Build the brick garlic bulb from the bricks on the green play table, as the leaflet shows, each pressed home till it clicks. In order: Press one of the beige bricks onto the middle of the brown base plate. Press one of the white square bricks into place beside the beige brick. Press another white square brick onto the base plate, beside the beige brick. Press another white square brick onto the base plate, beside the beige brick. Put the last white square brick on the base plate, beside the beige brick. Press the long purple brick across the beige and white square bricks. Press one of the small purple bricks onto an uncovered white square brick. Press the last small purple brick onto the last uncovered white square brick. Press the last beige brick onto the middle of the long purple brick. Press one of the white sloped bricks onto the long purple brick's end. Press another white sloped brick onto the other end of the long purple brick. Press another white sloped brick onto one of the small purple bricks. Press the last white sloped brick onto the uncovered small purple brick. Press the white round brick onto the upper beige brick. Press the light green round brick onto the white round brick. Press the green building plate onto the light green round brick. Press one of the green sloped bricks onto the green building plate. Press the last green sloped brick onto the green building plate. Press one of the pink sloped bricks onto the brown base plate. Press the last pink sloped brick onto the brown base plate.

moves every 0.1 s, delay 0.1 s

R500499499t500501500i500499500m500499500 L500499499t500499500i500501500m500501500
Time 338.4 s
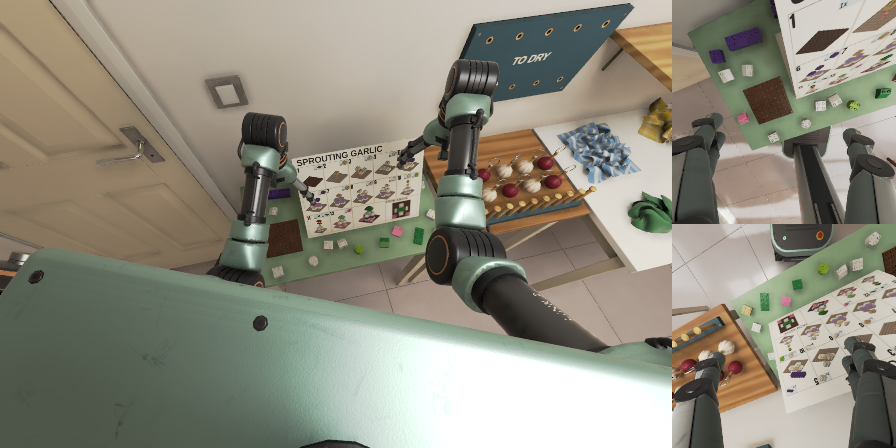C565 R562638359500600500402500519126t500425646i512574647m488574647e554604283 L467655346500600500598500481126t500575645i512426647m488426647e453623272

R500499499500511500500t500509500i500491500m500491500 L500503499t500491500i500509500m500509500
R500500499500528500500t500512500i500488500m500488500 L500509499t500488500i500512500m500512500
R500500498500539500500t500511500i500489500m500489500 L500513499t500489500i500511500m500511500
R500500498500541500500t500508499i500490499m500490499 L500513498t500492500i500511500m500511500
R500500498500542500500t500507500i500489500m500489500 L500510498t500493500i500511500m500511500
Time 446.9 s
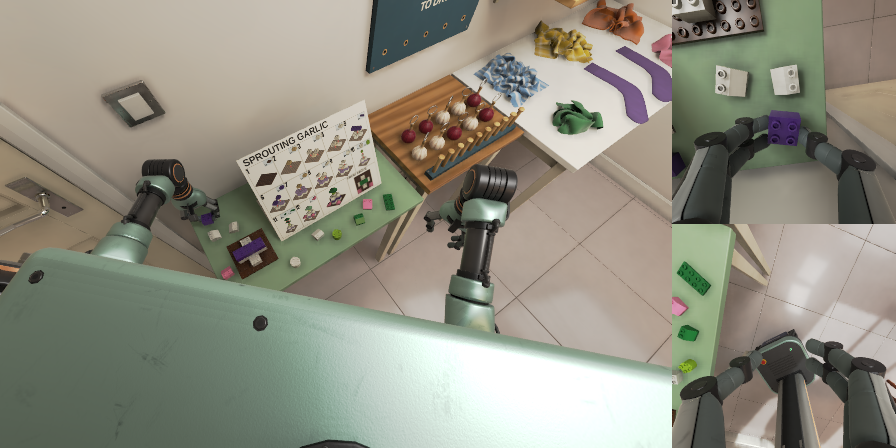C565 R573661319500600500582500443047t500467645i512532646m488531646e558625245 L396690349500600500407500462025t500521645i512479646m488478646e401611271

L547479483500492499500t500476490i500521493m500519493
L545489475500492499500t500475489i500521492m500520492
L540498471500493498500
L535505471500494498500
L526510477500496499500t500480492i500517494m500515494
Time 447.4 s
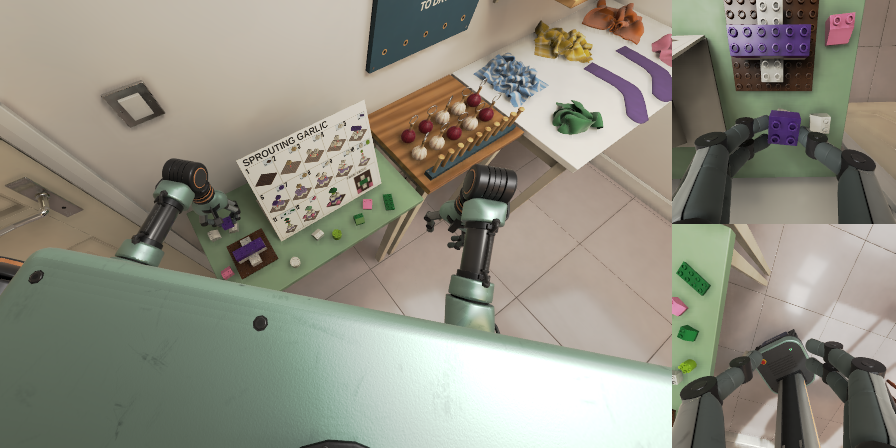C565 R573661319500600500582500443047t500467645i512532646m488531646e558625245 L418682339501600501413501450025t500521645i512479646m488478646e404616260

L520513483500497499500t500482493i500515495m500514495
L512510490
L506504495
hold
hold
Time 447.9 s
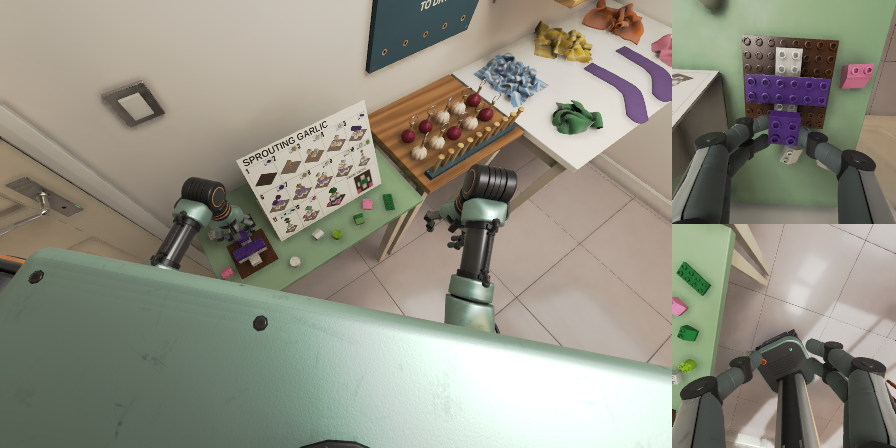C565 R573661320500600500582500443047t500467645i512532646m488531646e557625245 L427687331502600501416502446025t500521645i512479646m488478646e410620253

hold
hold
hold
L500500499
hold
L500499499
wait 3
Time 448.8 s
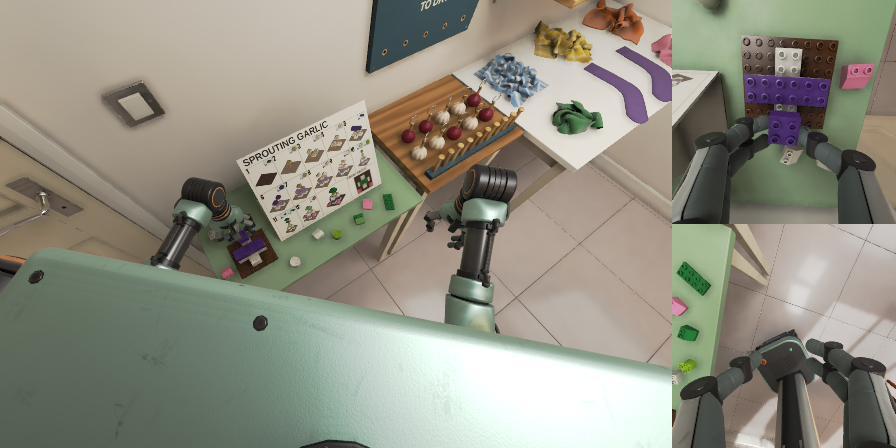C565 R573661320500600500582500443047t500467645i512532646m488531646e558625245 L427687331502600501416502446025t500521645i512479646m488478646e410620253

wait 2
L501503498500498500500
L501507496500496500500
L501509496
L501508498
L501506498
L501504498
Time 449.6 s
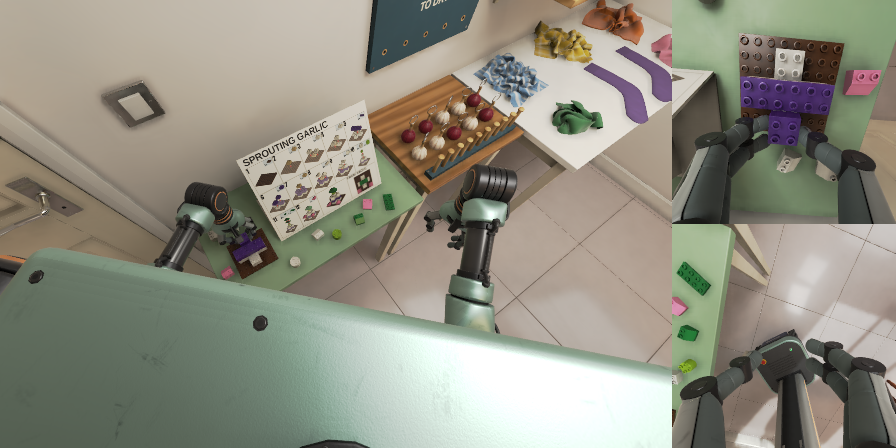C565 R573661320500600500582500443047t500467645i512532646m488531646e558625245 L428691330502600500418502443025t500521645i512479646m488478646e412620252

L501503498
L501502498
L500501499
L500502499
hold
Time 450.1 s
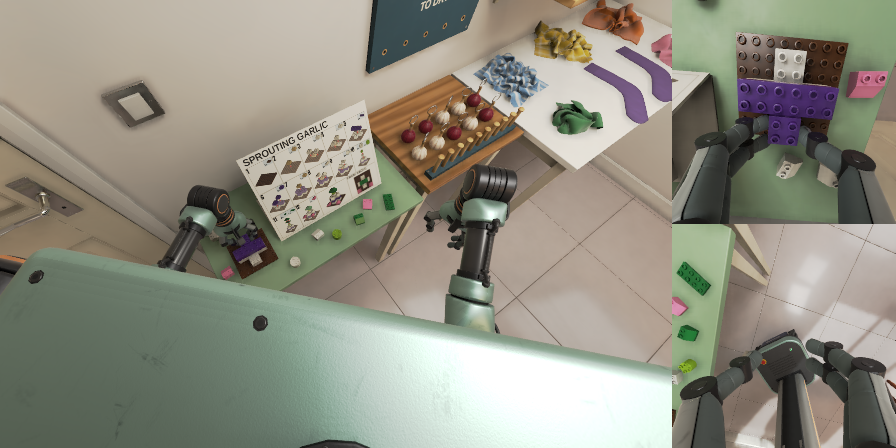C565 R573661320500600500582500443047t500467645i512532646m488531646e558625245 L428693330502600501418502443025t500521645i512479646m488478646e412621252

Lt500481493i500516495m500515495
Lt500479492i500518494m500517494
Lt500476490i500520493m500519493
Lt500475489i500521492m500520492
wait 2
L501505498503500502500
L501509498505500503500
L501511498504500502500
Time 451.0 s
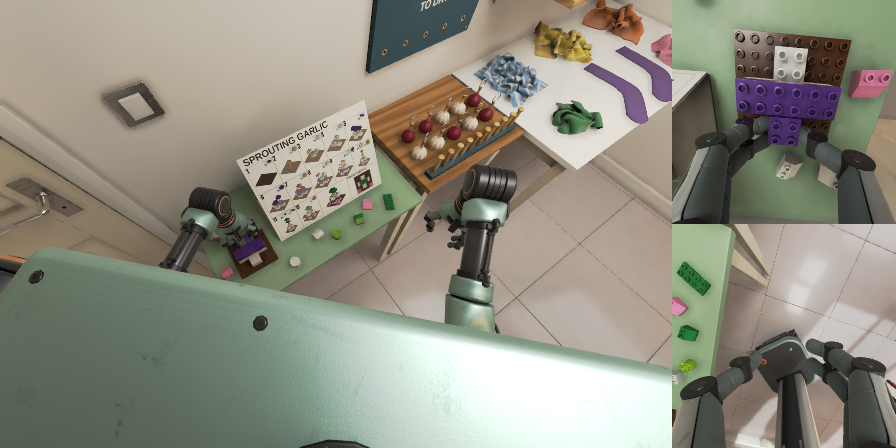C565 R573661320500600500582500443047t500467645i512532646m488531646e558625245 L428694330501600503418502443025t500521645i512479646m488479646e413621252

L501512498
hold
L500512498
Lt500474489m500518494
L500511498
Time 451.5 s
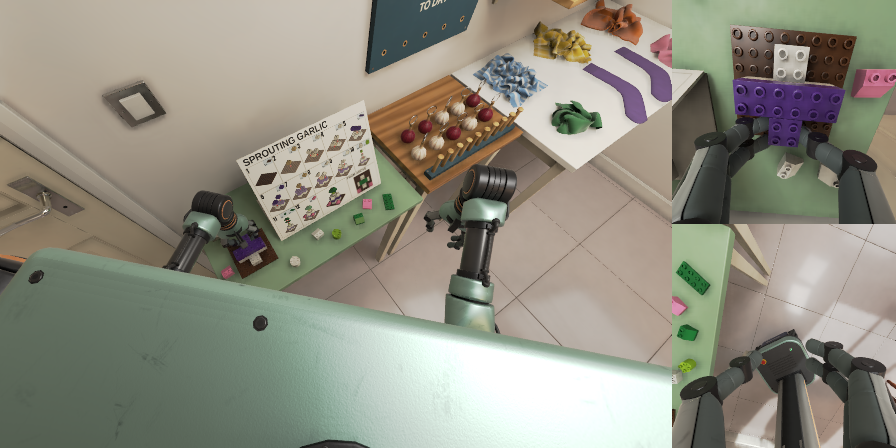C564 R572661320499600500582501443047t500467645i512532646m488531646e557625246 L428694331499600506417503444025t500521644i512480645m488479645e414622251

L500505499497500498500
L499500499495500496500
L500500500496500497500
L500500499498500499500
hold
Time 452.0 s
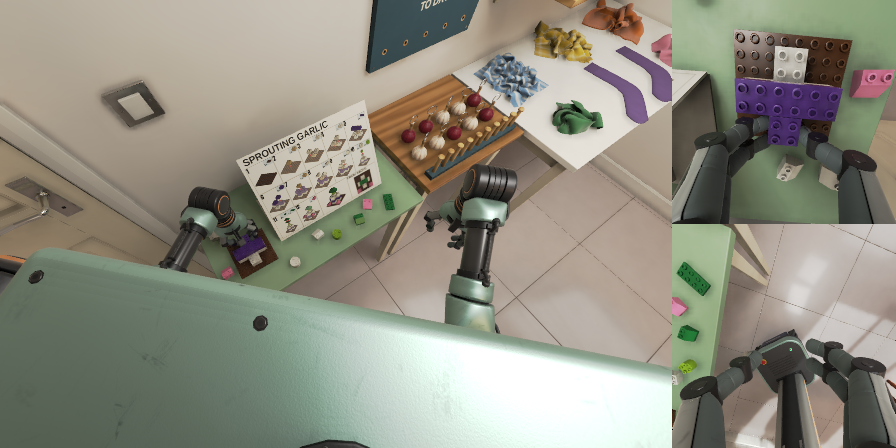C565 R573661320500600500582500443047t500467645i512532646m488531646e558625245 L428694330502600501418503443025t500521644i512479646m488479646e413621252

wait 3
Lt500481493i500516495m500515496
Lt500493498i500506499m500505499
Lt500501500i500499500m500499500
Lt500502500i500498500m500498500
Lt500503500i500497500m500497500
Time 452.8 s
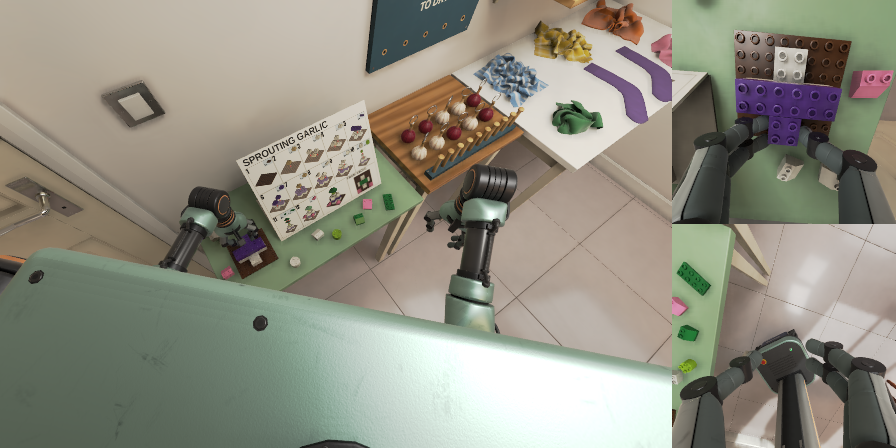C565 R573661320500600500582500443047t500467645i512532646m488531646e558625245 L428694330502600501418503444028t500523645i512478646m488477646e413621252

Lt500504500i500496500m500496500
Lt500506500i500495500m500495500
hold
Lm500498500
hold
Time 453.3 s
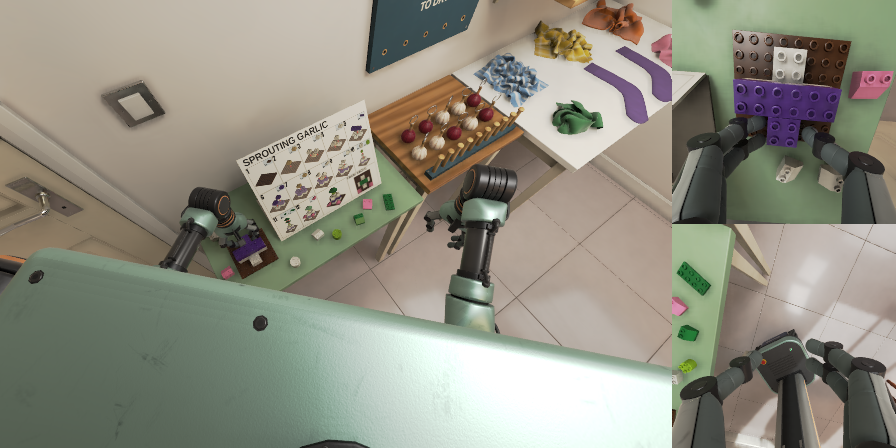C565 R573661320500600500582500443047t500467645i512532646m488531646e558625245 L428694330502600501418502443040t500529645i512472646m488471646e413621252

L500497500
L499487501501500500500
L497477505502500499500
L491475517506501496500
L485478531510502493500
L481486545515502491500
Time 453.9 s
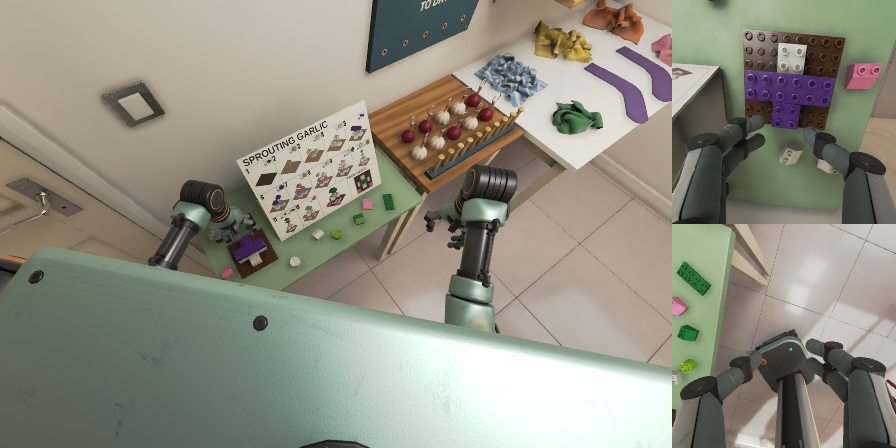C565 R573661320500600500582500443047t500467645i512532646m488531646e557625245 L426687333505600505417507444041t500530645i512471646m488471646e407618253

L481495553517503490500
L488501558517503490500
L497503559516503491500
L510504556514503493500
L520504553511502494500
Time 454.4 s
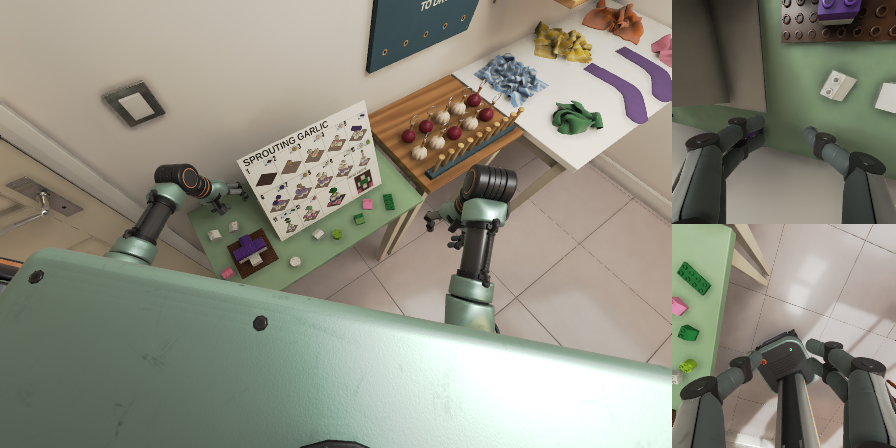C565 R573661320500600500582500443047t500467645i512532646m488531646e558625245 L420684362523592531418535454041t500530645i512471646m488471646e403614266

L527504546509502496500
L528503537507502498500
L526502528505502499500
L521500520
L512500509
